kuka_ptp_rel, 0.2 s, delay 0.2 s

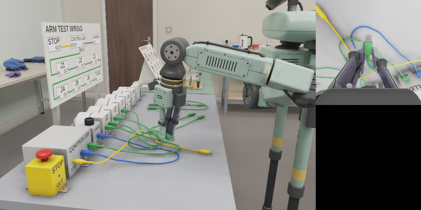R joints -104 106 72 110 -114 -94 -154, 555 293 91, 11 -8 -99, 60 80 1, 15. Torso joints 578. Base. Camera 462 1048 398, 15 -95 -28, -99 -15 0

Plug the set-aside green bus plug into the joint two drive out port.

PTP_REL {A1 2.85, A2 0.13, A3 -0.65, A4 0.45, A5 -0.93, A6 -1.01, A7 4.00}
GRIP(0.0)
